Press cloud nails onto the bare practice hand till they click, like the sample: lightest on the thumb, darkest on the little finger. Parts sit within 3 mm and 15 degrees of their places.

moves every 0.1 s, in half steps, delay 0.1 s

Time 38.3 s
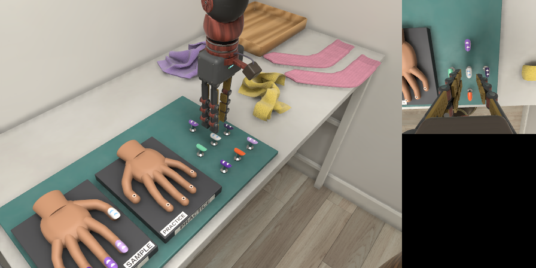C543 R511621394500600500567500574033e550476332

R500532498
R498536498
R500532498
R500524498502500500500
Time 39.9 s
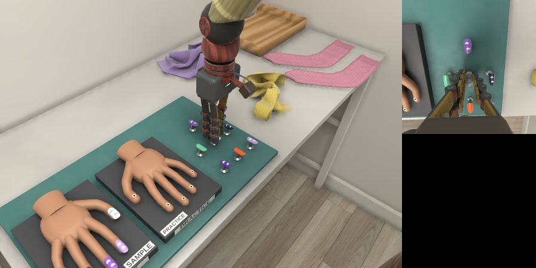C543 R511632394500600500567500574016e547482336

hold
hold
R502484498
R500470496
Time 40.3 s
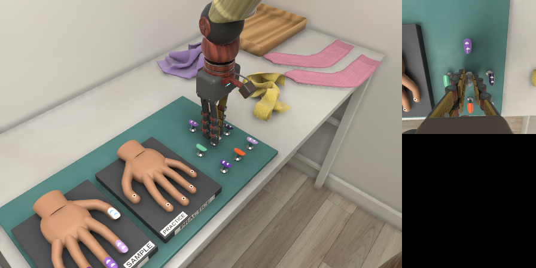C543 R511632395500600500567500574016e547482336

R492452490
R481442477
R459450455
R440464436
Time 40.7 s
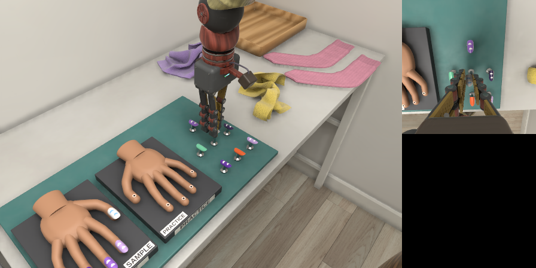C543 R509624393500600500567500574016e548477332

R430482424
R428490424
R428498424
R428496424
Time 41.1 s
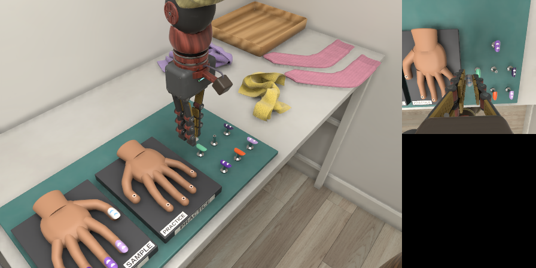C543 R493619377501600501567499574016e540474321

R428496422
R428496424
R434496430
R440496436
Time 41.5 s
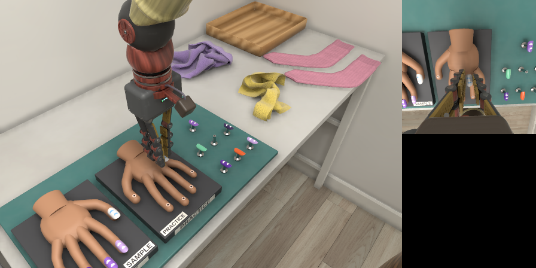C543 R479619363501600501567499574016e534474315

R451498447
R461498457
R475496471
R484496484
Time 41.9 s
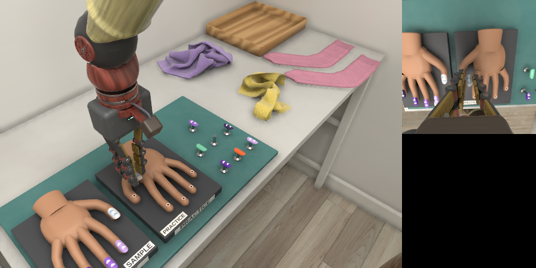C543 R468619352501600501567499574016e528475310

R492496492
R498496496
hold
hold
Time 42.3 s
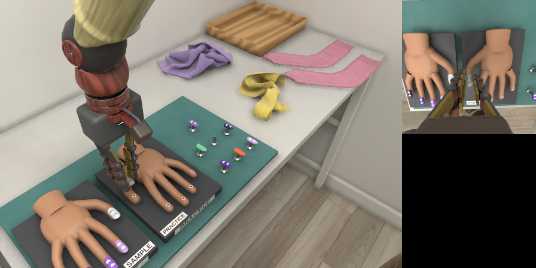C543 R465619350500600500567500574016e527475308

hold
hold
R502498500
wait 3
R506506496
R510516494
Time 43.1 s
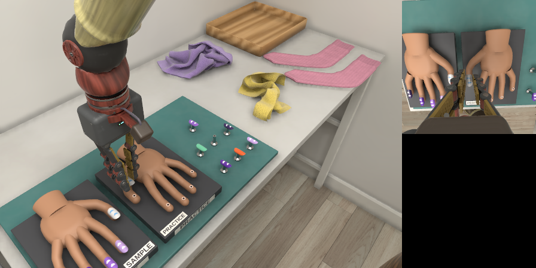C543 R466619350500600500567500574016e527475309

R512526492
R512528490
R510526492
R506520494
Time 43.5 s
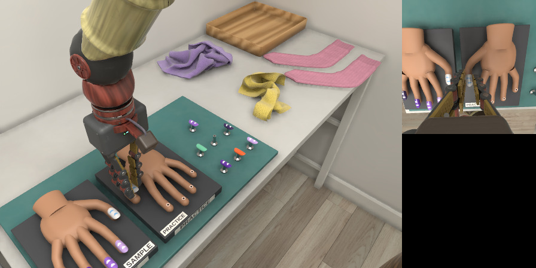C543 R467624348500600500567500574016e526477309

R504512496
R502510498
R502512500
R502518500
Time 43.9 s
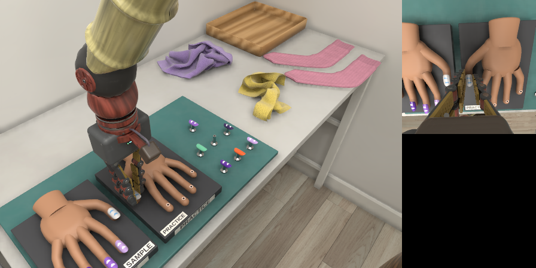C543 R468628348500600500567500574016e525479310

R502524500
R502532500
R502530500
R502526500
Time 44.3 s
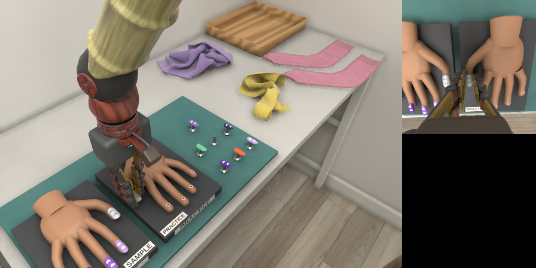C543 R468630348500600500567500574016e524480311

hold
hold
R502516500
R502506500
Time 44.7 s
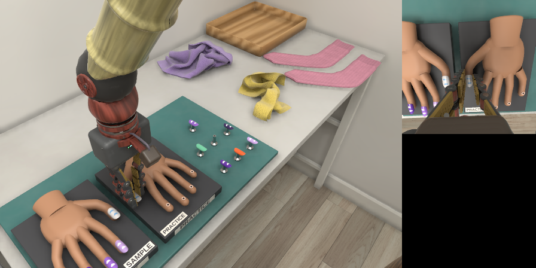C543 R468630348501600500567499574016e523481311

R502498500500500502500
R502492500
hold
hold
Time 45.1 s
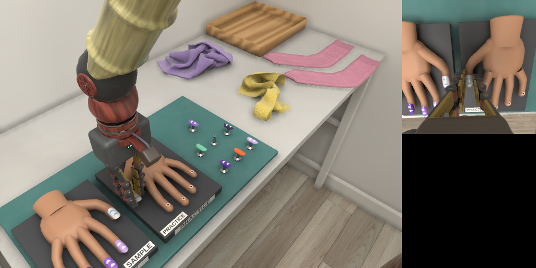C543 R468630348500600500567500574016e524480310

R502492500500500502510
R502492500500500500505
hold
hold
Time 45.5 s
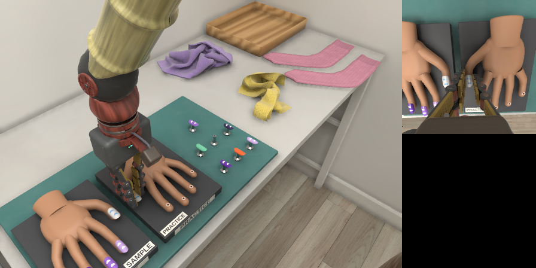C543 R468630348500600500567500574016e524480310

hold
hold
R502492498
R502478498
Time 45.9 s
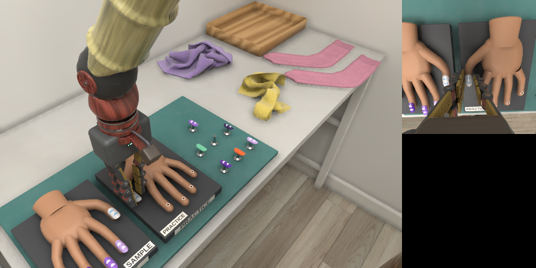C543 R468629348500600500567500574021e525479310

R510462504500500502504
R528452517
R551456533500500500500
R573470548
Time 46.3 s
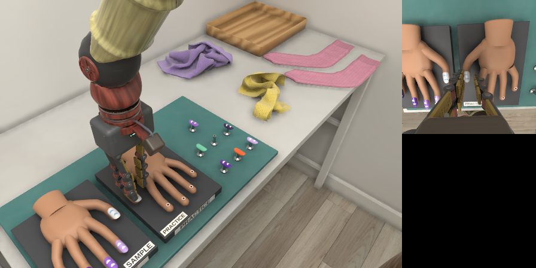C543 R470623349499600500567500574021e529475309

R588488558
R592496563
R594498563
R594498561
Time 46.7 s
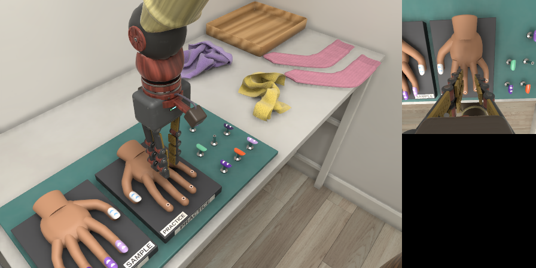C543 R487619361499600499567501574025e538471314

R594498561
R592498561
R592496561
R592496561
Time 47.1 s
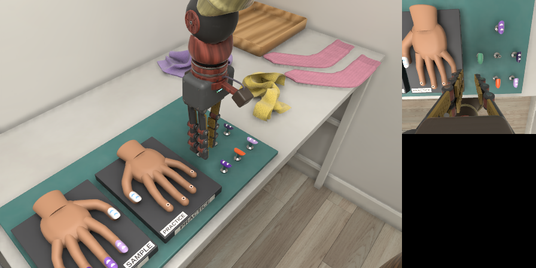C543 R506620374499600499567501574025e548470321

R589498556
R583504552
R571510544
R555518536
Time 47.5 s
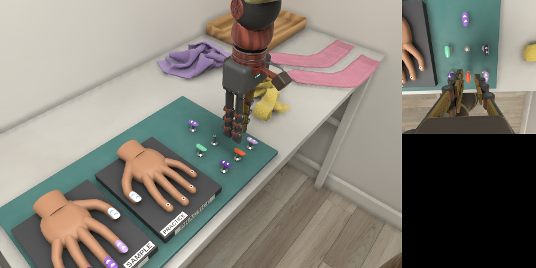C543 R525620386499600499567501574025e558470328

R535522523
R518522510
R506514502
R504506498
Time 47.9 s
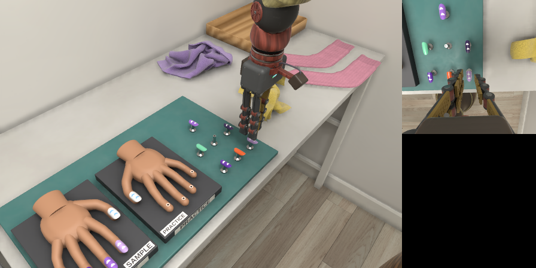C543 R533625392499600499567501574025e561473333

hold
hold
hold
hold
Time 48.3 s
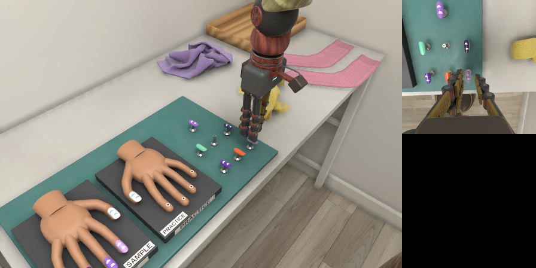C543 R534626392500600500567500574025e561474333

hold
R500496496
hold
R500496496
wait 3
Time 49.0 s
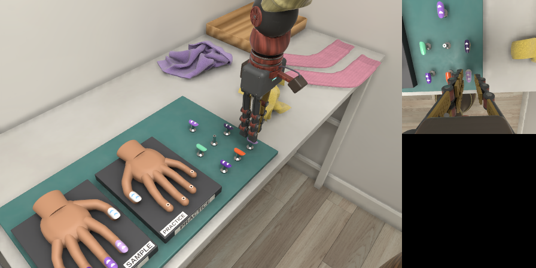C543 R533626392500600500567500574025e560474333

R500506496
R500516496
R500520496
R500516498502500500500
R500510498
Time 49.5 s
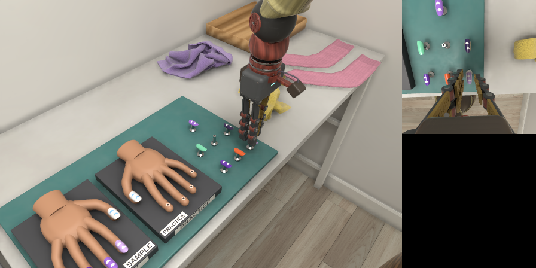C543 R533629391500600499567500574025e560476335

R502506496
hold
hold
R500498500500500500475
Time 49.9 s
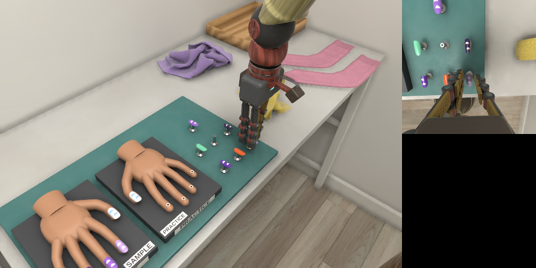C543 R533631391500600500567500574025e559477335

hold
R500496498
hold
hold
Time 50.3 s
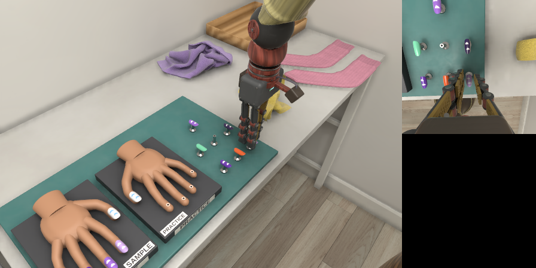C543 R533632392500600500567500574020e559477336

hold
hold
hold
hold
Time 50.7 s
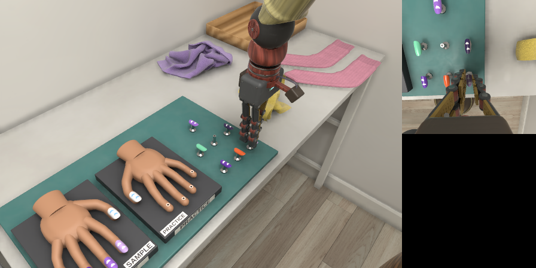C543 R533631391500600500567500574013e559477336

hold
R502484498
R500468496
R490450486
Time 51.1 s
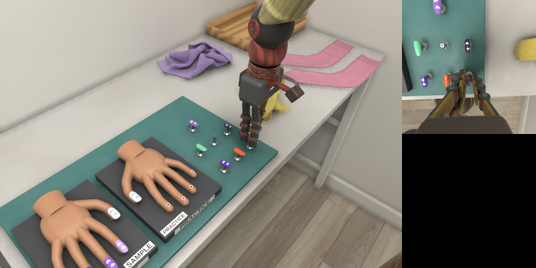C543 R533631391500600500567500574013e559477335

R477442471
R451450453
R432466434
R422484422
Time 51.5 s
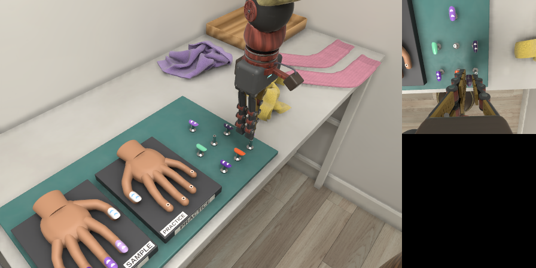C543 R528621387500600501567500574013e559470328

R420494422
R422498422
R422498422
R422496422
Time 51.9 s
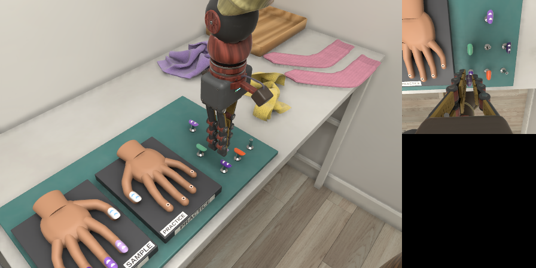C543 R511619371501600501567499574013e550467319

R422496422
R426496426
R432498432
R444498442
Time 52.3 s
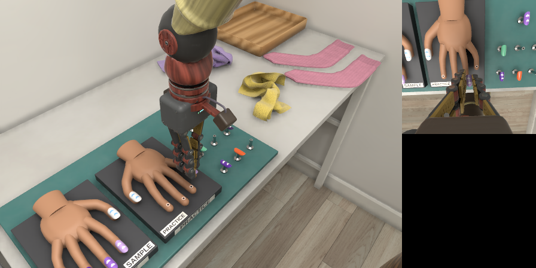C543 R495619355501600501567499574013e542467311

R455498455
R469498469
R480498481
R492496490
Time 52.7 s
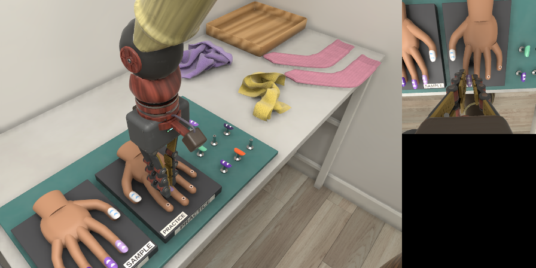C543 R484619345501600501567499574013e537468306

R498496496
hold
hold
hold
hold
